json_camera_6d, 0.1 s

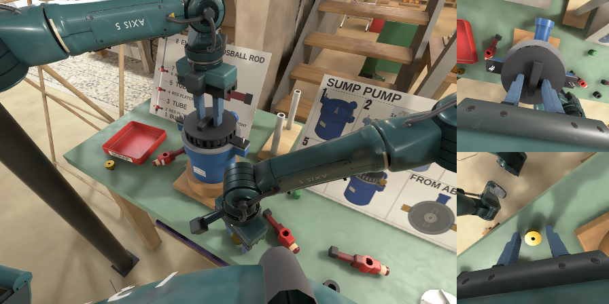R 23 200 519, 0 70 72, -61 -57 56, 46. L -42 -79 497, 0 70 71, 85 37 -37, 34. Base. Head 11 46. Camera 529, 0 -70 -72
{"right": {"position": [0.023, 0.200, 0.519], "rotation": [-0.795, 0.436, -0.422, -0.607, -0.568, 0.556], "gripper": 0.046}, "left": {"position": [-0.042, -0.079, 0.497], "rotation": [0.523, -0.607, 0.598, 0.852, 0.374, -0.366], "gripper": 0.034}, "base": [0.000, 0.000, 0.000], "head": [0.200, 0.798]}

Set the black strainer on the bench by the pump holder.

{"right": {"position": [0.023, 0.200, 0.519], "rotation": [-0.795, 0.436, -0.422, -0.607, -0.568, 0.556], "gripper": 0.046}, "left": {"position": [-0.042, -0.079, 0.497], "rotation": [0.523, -0.607, 0.599, 0.852, 0.374, -0.366], "gripper": 0.000}, "base": [0.000, 0.000, 0.000], "head": [0.199, 0.798]}
